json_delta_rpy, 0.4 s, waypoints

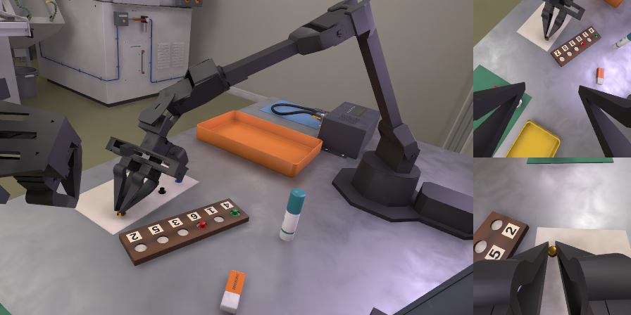R 417 -31 23, -7 64 -77, 99 11 -1, 8. L 318 146 179, 15 -50 -85, -87 -47 12, 66. Camera 59 259 369, 42 -78 -46, -84 -53 14

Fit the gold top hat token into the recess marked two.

{"right": {"position": {"x": -27.2, "y": 9.7, "z": 20.8}, "rotation": {"roll": -0.1, "pitch": -0.1, "yaw": 6.7}, "grip": 0.06}, "left": {"position": {"x": 0.0, "y": 0.2, "z": 0.0}, "rotation": {"roll": 0.1, "pitch": -0.1, "yaw": 0.0}}}
